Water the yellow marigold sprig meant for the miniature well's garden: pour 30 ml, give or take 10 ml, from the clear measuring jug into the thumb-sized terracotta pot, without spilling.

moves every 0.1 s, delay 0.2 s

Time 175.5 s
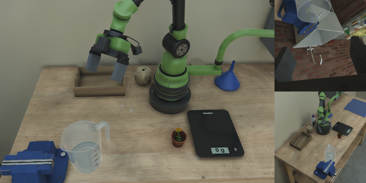C543 R476621392470575441578484439094

hold
R499500499499501499500
R498499497498503498500
R496499494495507497500
R493498491491512494500
R490498488487517491500
R486497486484522488500
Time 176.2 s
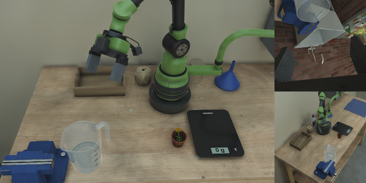C543 R475621391469574441575481437094

R484498486483526486500
R483499487482528484500
R483501489482529483500
R483503491482530483500
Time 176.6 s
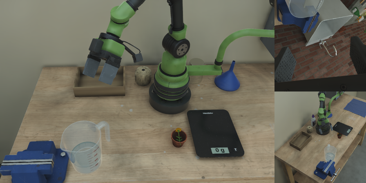C543 R470620386463568436554460426094

R484505493483530483500
R484508495484530482500
R486510496485530481500
R488512498486530481500
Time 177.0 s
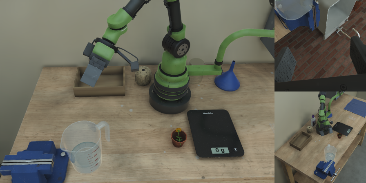C543 R464621383454563437514435425094

R490514500486530480500
R491516501487530480500
R493518502487530480500
R496520503488530480500
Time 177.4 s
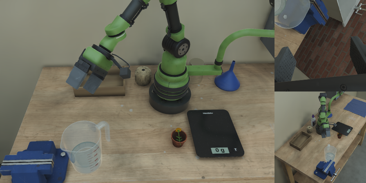C543 R460625382447564445471425441094

R499521503489530479500
R502523504490530479500
R505524504490530479500
R507525504491530479500
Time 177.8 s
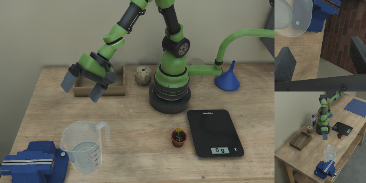C543 R458631383445569454439429466094

R510526503492530478500
R513526502492530478500
R517526502493531477500
R519526501494531477500
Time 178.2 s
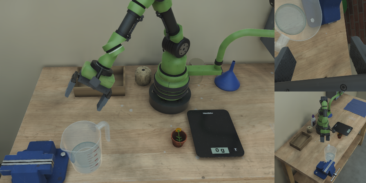C543 R460641384450580467414449507094

R522525500495530477500
R523523499495529478500
R523520498496526480500
R520516498497522483500
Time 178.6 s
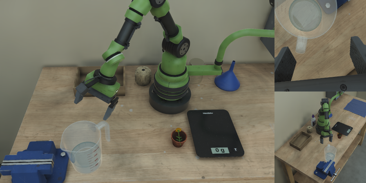C543 R466650384463590477414476544094

R516512498498517487500
R511508498499511491500
R507505499499506495500
hold
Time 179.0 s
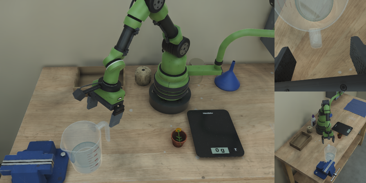C543 R474656384478596482427496568094

R501500500
hold
hold
hold
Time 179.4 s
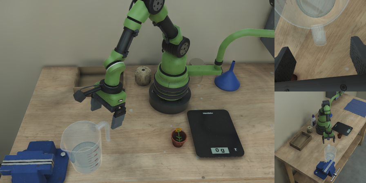C543 R475658384481596482431500572094

R499504500
R499508499500500500476
R498517498
R498523497500500500460
R497528497499500501474
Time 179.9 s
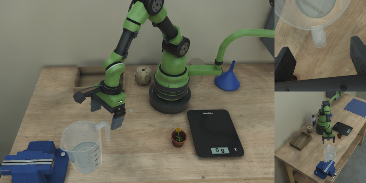C543 R475659383481596482431500572084

R497528497499500501491
R497525498
R497520498
R498514498
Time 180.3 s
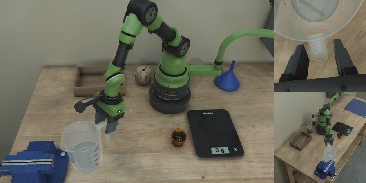C543 R474668382480596481431500572045

R499509499
hold
R500502500
hold
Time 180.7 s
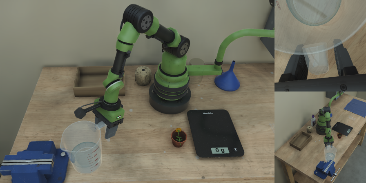C543 R473674382480596481431500572045

R500500500500500500460
R500500500500500500460
R500500500500500500461
hold
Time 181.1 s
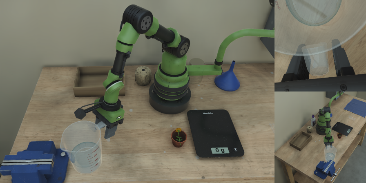C543 R473674382480596481431500572028

hold
hold
hold
hold
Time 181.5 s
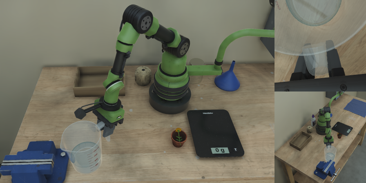C543 R473674382480596481431500572022

R500495500
R500490500
R501482501500498500500
R502477501499495501500
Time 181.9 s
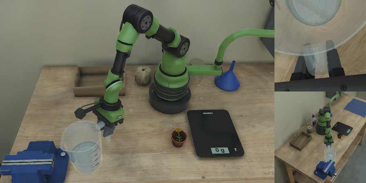C543 R474674382480596481431500572022

R504477504499490501500
R505481505499487501500
R505486507499484501500
R505490508499482501500
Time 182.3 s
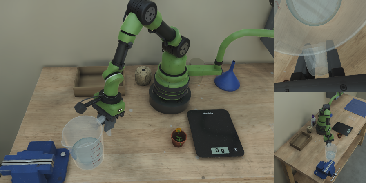C543 R475667383483597480425500566022

R505493508499480502500
R505494508499479501500
R504495508500476501500
R504495508502473500500
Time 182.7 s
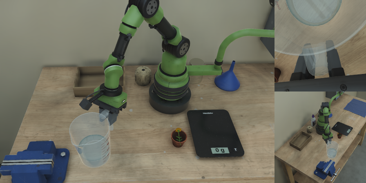C543 R477664386487596477412500548022

R504494507503471500500
R503493506504471500500
R503492505504471500500
R503491503505471501500
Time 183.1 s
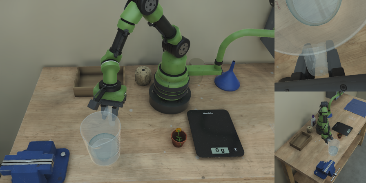C543 R479662388497597477401500516022

R504491502505471501500
R504490501506472502500
R504490500506472502500
R505490498506472503500
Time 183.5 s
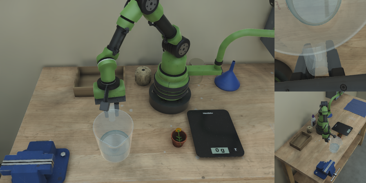C543 R480660390503599485402500479022

R506490497506472504500
R507490497507472505500
R508489496507472505500
R509489496506473506500
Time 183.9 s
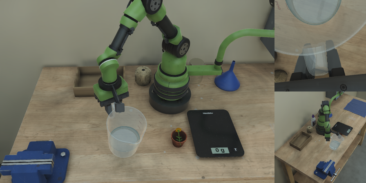C543 R482656390502600496416500446022

R511489496506473507500
R512490496506473508500
R514490496506473509500
R515490496505473510500
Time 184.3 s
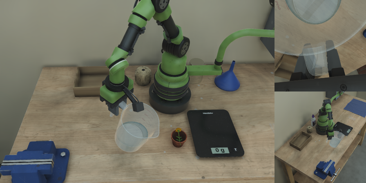C543 R485653388493600505439500421022

R517491496504473511500
R518494497504474511500
R519499498503476512500
R518503499502479513500
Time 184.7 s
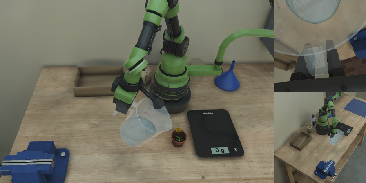C543 R490650387477597507469500405022

R516506500501484511500
R514508501501489508500
R511508502501494506500
R508508503501498506500
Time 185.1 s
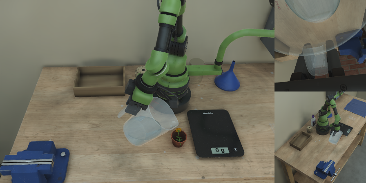C543 R496651387460592502493499400022

R505506502501500505500
R504504501500500504500
R503502501500500503500
R502501501500500502500
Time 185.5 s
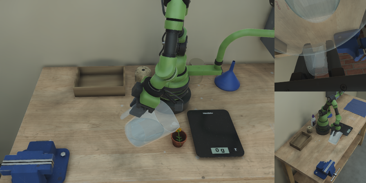C543 R499654387453588502497500400022

R501500500
hold
R500499500500500500500
hold
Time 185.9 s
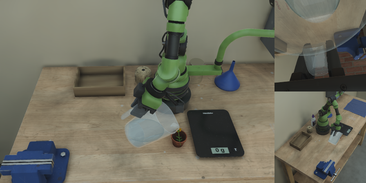C543 R500655387450587502497500400022

hold
R502499500500500502500
R504499500500500505500
R505499500500500506500
